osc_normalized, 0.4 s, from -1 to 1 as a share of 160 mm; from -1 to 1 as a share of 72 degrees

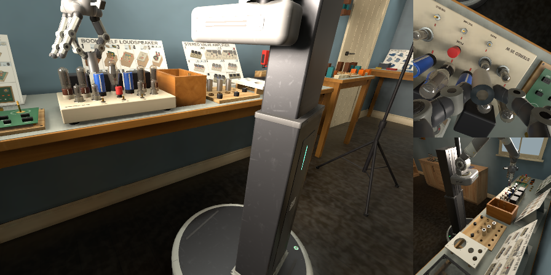R 511 274 1042, -1 -1 -100, -14 99 -1, 24, tips 0 -25 175, 30 108 170, 0 22 177, -30 101 174. Base. Camera -288 625 1086, 57 -71 -41, -77 -64 4

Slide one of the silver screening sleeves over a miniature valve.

[0.005, 0.029, -0.165, 0.004, 0.001, 0.005, 0.88, 0.000, 0.000, 0.000, 0.000, 0.000, 0.000, 0.000, 0.000, 0.000, 0.000, 0.000, 0.000, 0.000, 0.000, 0.000]
